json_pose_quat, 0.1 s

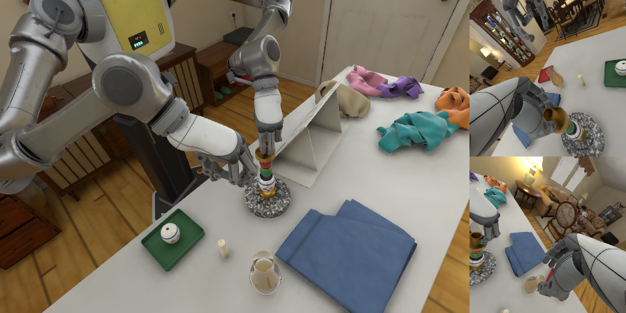R 643 -336 1144, 0 0 -100, 96 30 0, 39, tips 14 23 134, 25 78 136, 7 78 136, -11 44 71. L 615 -125 1034, -1 1 -100, -58 82 2, 22, tips 16 -32 134, 25 -71 135, 7 -69 134, -11 -44 65. Camera 848 -564 1492, -44 56 -70, 85 51 -12
{"right": {"position": [0.643, -0.336, 1.144], "rotation": [0.000, 0.593, 0.805, 0.002], "gripper": 0.039, "thumb": [0.014, 0.023, 0.134], "index": [0.025, 0.078, 0.136], "middle": [0.007, 0.078, 0.136], "ring": [-0.011, 0.044, 0.071]}, "left": {"position": [0.615, -0.125, 1.034], "rotation": [0.003, 0.303, -0.953, -0.008], "gripper": 0.022, "thumb": [0.016, -0.032, 0.134], "index": [0.025, -0.071, 0.135], "middle": [0.007, -0.069, 0.134], "ring": [-0.011, -0.044, 0.065]}}

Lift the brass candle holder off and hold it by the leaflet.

{"right": {"position": [0.643, -0.337, 1.144]}, "left": {"position": [0.614, -0.127, 1.034], "rotation": [-0.001, 0.521, -0.853, -0.005], "gripper": 0.007, "thumb": [0.017, -0.045, 0.131], "index": [0.024, -0.064, 0.133], "middle": [0.007, -0.065, 0.132], "ring": [-0.011, -0.045, 0.062]}}
